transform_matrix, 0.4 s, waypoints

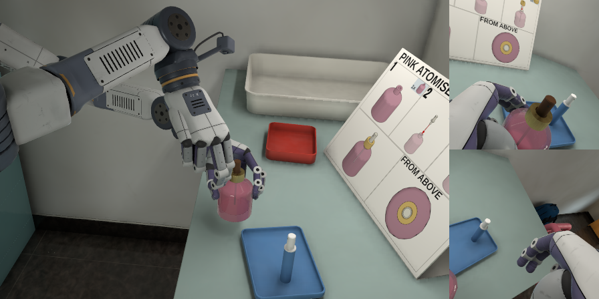R 660 -14 993, 0 0 -100, 63 -78 0, 45, tips 15 17 124, 23 77 126, 6 77 125, -10 41 66, -21 39 60. L 705 70 891, 20 -86 -47, -97 -22 0, 58, tips 15 -10 124, 24 -83 125, 6 -84 125, -10 -43 57, -22 -42 51. Camera 729 -658 1449, -6 84 -54, 100 9 4
right matrix: 0.776 0.631 -0.005 0.660 0.631 -0.776 0.002 -0.014 -0.002 -0.005 -1.000 0.993; gripper: 0.045; thumb: 0.015 0.017 0.124; index: 0.023 0.077 0.126; middle: 0.006 0.077 0.125; ring: -0.010 0.041 0.066; little: -0.021 0.039 0.060
left matrix: 0.106 -0.974 0.198 0.705 -0.460 -0.225 -0.859 0.070 0.882 0.000 -0.472 0.891; gripper: 0.058; thumb: 0.015 -0.010 0.124; index: 0.024 -0.083 0.125; middle: 0.006 -0.084 0.125; ring: -0.010 -0.043 0.057; little: -0.022 -0.042 0.051

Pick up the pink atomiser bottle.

right matrix: 0.882 0.471 -0.003 0.664 0.471 -0.882 0.001 0.012 -0.002 -0.002 -1.000 0.950; gripper: 0.046; thumb: 0.015 0.016 0.124; ring: -0.010 0.040 0.066; little: -0.021 0.039 0.059
left matrix: 0.065 -0.990 0.123 0.668 -0.467 -0.140 -0.873 0.020 0.882 -0.001 -0.471 0.880; gripper: 0.043; thumb: 0.017 -0.037 0.120; index: 0.023 -0.068 0.124; middle: 0.006 -0.071 0.123; ring: -0.011 -0.042 0.057; little: -0.021 -0.041 0.051
